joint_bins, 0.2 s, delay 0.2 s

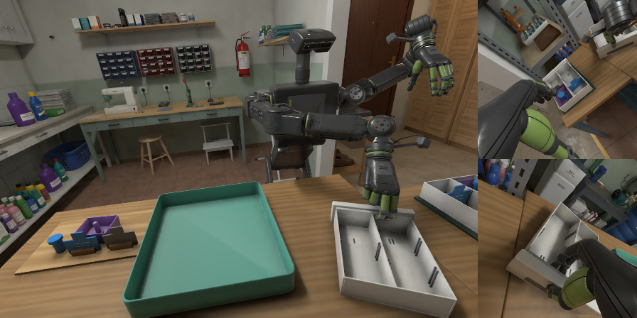R joints 91 -5 -92 59 -126 85 -97, 604 63 60, 1 -3 -100, 95 -30 2, 22, tips 15 30 123, 24 67 125, 6 67 124, -11 43 56, -22 41 51. L joints 29 111 18 123 113 -86 37, 302 336 312, 0 0 -100, -100 0 0, 96, tips 15 12 123, 21 -106 124, 4 -106 125, -13 -107 122, -28 -104 102. Torso joints 317. Base. Camera 1082 -291 465, -91 -2 -42, 1 100 -8

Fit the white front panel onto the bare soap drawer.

126 128 127 127 127 127 128 19 128 128 128 128 128 128 128 129 128 128 128 128 128 128 128 127 128 128 128 128 128 128 255 128 128 128 128 128 128 128 128 128 128 128 128 128 128 128 128 128 128 128
